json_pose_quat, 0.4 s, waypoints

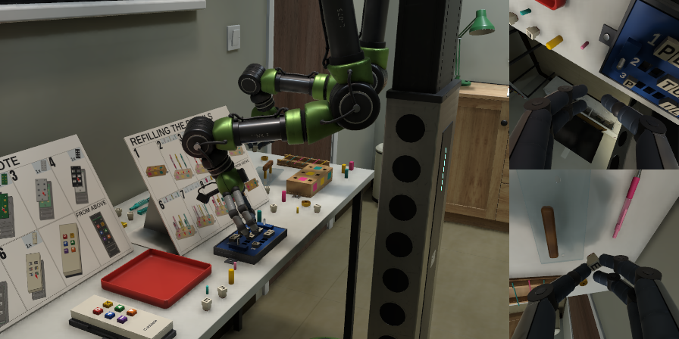R 448 -242 103, 38 -20 -90, 88 36 29, 5, tips 0 -12 145, 12 15 147, -12 5 145. L 170 307 79, -62 24 -75, 16 -89 -42, 18, tips 0 18 145, 12 -17 147, -12 -17 147. Base. Camera -381 1338 604, 44 -84 -31, -88 -47 1
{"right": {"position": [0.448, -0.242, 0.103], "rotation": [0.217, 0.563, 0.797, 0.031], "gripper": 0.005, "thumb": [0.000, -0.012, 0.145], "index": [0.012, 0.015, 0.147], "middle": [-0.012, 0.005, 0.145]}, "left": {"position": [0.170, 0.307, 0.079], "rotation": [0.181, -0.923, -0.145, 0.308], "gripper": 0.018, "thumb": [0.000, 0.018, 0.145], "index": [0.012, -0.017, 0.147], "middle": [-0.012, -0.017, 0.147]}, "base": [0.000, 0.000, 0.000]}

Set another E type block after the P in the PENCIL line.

{"right": {"position": [0.341, -0.116, 0.117], "rotation": [0.210, 0.671, 0.704, 0.100], "gripper": 0.000, "thumb": [0.000, -0.008, 0.144], "index": [0.012, 0.009, 0.145], "middle": [-0.012, 0.006, 0.146]}, "left": {"position": [0.165, 0.338, 0.081], "rotation": [0.116, -0.929, -0.228, 0.269], "gripper": 0.017}}
